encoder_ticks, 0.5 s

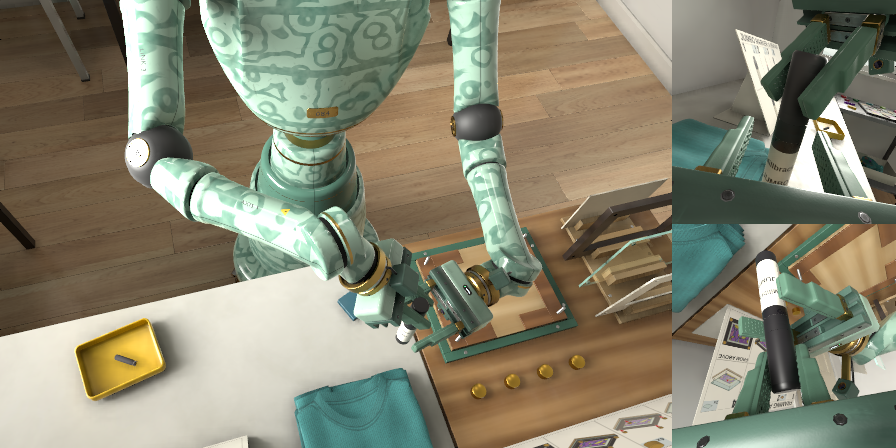R joints 64 9 -61 75 -132 68 144, 568 89 223, 25 66 -71, -93 36 1, 24. L joints 30 8 -8 65 123 -78 112, 569 76 173, 34 -94 0, -94 -34 1, 60. Torso joints 376. Base. Camera 817 -126 945, -49 13 -86, 15 99 7
2782,2151,1356,2898,546,2827,3681,24,2393,2142,1960,2784,3451,1155,3318,60,376,0,0,2048

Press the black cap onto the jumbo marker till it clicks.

2772,2252,1377,2941,641,2864,3551,14,2391,2142,1959,2786,3449,1156,3319,60,376,0,0,2048
